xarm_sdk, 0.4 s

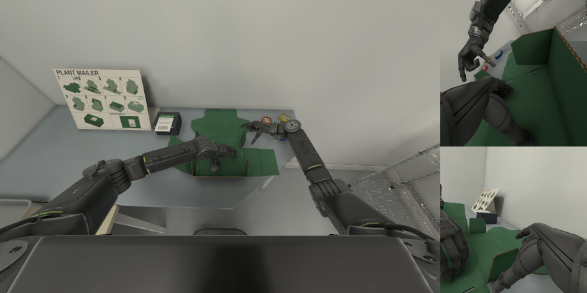R 575 -132 71, -10 65 -76, 77 53 36, 61, tips 13 -11 103, 12 89 103, 5 37 62, -8 34 55, -18 33 50. L 460 -27 13, 2 -2 -100, -50 87 -3, 81, tips 13 9 103, 17 -89 104, 3 -90 105, -10 -90 102, -23 -88 86. Base. Head 0 56. Camera 120 1 637, 56 0 -83, 0 -100 0
right.set_servo_cartesian([574.6, -131.5, 71.3, 154.8, -33.3, 139.0])
right.set_gripper_position(644)
right.move_thumb(12.8, -10.8, 103.2)
right.move_index(12.3, 89.1, 103.4)
right.move_middle(5.3, 36.6, 62.1)
right.move_ring(-8.5, 33.9, 55.4)
right.move_little(-18.2, 33.0, 50.0)
left.set_servo_cartesian([459.9, -27.3, 13.1, -178.3, 0.3, -150.2])
left.set_gripper_position(850)
left.move_thumb(12.9, 9.3, 102.6)
left.move_index(17.3, -89.1, 103.9)
left.move_middle(3.4, -89.6, 105.3)
left.move_ring(-10.5, -89.9, 102.2)
left.move_little(-23.3, -87.8, 85.7)
base.move(0.0, 0.0, 0.0)
head.move(0.1, 56.0)

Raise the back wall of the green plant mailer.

right.set_servo_cartesian([578.1, -143.6, 64.7, 161.7, -43.8, 129.8])
right.set_gripper_position(642)
right.move_thumb(12.6, -10.1, 103.1)
right.move_index(12.4, 89.2, 103.4)
right.move_middle(5.3, 36.7, 62.2)
right.move_ring(-8.5, 34.2, 55.3)
right.move_little(-18.0, 33.0, 50.1)
left.set_servo_cartesian([459.7, -25.9, 2.0, -179.9, -0.1, -150.2])
left.move_thumb(11.1, 5.0, 103.5)
left.move_index(16.8, -89.3, 103.9)
left.move_middle(1.6, -91.7, 106.6)
left.move_ring(-10.5, -90.0, 102.1)
left.move_little(-23.2, -88.0, 85.9)
